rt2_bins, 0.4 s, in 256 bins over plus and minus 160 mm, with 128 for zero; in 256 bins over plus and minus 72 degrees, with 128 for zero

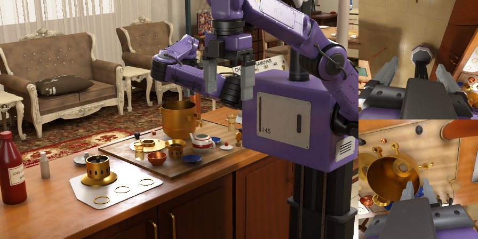R -134 -687 1127, 0 1 -100, -100 -2 0, 26. L 560 169 1409, 0 0 -100, 0 -100 0, 94. Base. Camera 1374 908 1684, -64 -71 -29, -73 68 -3

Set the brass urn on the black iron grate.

0 128 128 128 128 128 128 185 128 128 128 128 128 128 0 128 128 128
